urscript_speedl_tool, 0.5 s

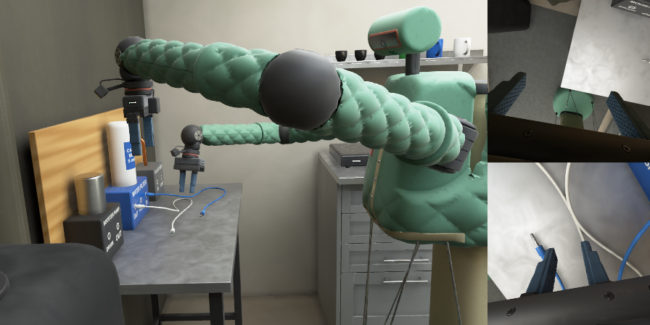R -234 427 1551, -12 95 -28, -92 -1 38, 34. L -246 161 991, 0 100 0, 2 0 100, 110. Base. Camera 523, -1 21 98, 100 4 0

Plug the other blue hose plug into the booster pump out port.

speedl(in_tool([-0.047, -0.104, 0.061, 0.20, 0.00, -0.59]), a=5) # right
rq_move(177) # right
speedl(in_tool([0.000, 0.000, 0.000, 0.00, 0.00, 0.00]), a=5) # left
rq_move(0) # left
set_base([0.000, 0.000, 0.000])
